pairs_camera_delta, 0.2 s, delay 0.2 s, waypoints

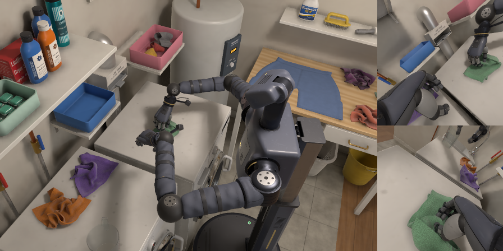R -124 14 1869, -1 66 75, -54 63 -56, 12, tips 16 36 122, 21 62 125, 4 64 125, -13 61 122, -28 63 109. L -175 91 1573, -10 56 82, 68 65 -36, 40, tips 16 -19 124, 21 -74 126, 4 -74 125, -13 -74 122, -28 -77 110. Base. Camera 2224, 6 -70 -71

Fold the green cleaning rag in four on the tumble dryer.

R: position x=+5 y=-16 z=-8 rotation rx=-0.5 ry=-0.4 rz=+0.4 grip=-5 thumb thumb_x=+0 thumb_y=+2 thumb_z=+0 index index_x=+0 index_y=-3 index_z=+0 middle middle_x=+0 middle_y=-2 middle_z=+0 ring ring_x=+0 ring_y=-3 ring_z=+0 little little_x=+0 little_y=-2 little_z=+0 | L: position x=+5 y=-1 z=+21 rotation rx=-0.5 ry=-0.4 rz=-1.1 grip=+1 thumb thumb_x=-1 thumb_y=+1 thumb_z=+0 index index_x=+0 index_y=-1 index_z=+0 middle middle_x=+0 middle_y=+0 middle_z=+0 ring ring_x=+0 ring_y=-1 ring_z=+0 little little_x=+0 little_y=+0 little_z=+0 | base forward=+0 left=+0 turn_left=+0.0
